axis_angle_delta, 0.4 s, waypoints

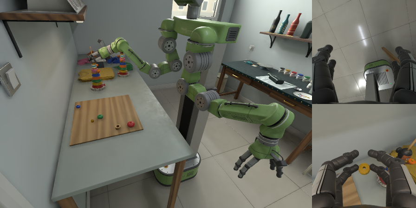R 607 -330 324, 83 -37 -42, -41 -91 0, 18, tips 18 -18 145, 18 16 145, -18 20 146, -18 -20 146. L 29 660 124, -2 19 -98, 93 -36 -9, 126, tips 18 74 147, 18 -74 147, -18 -74 147, -18 74 147. Base. Camera 556 833 664, -31 -77 -56, -94 35 4

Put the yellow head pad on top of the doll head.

right position: -3.0 -13.6 8.5; rotation: -0.01 0.03 -1.00 10.0; gripper: 1.8; thumb: 0.0 -0.1 0.0; index: 0.0 0.0 0.0; middle: 0.0 -0.5 -0.2; ring: 0.0 0.5 -0.1
left position: 0.0 0.0 0.0; rotation: 0.95 0.31 0.00 0.1
base: 0.0 0.0 0.0
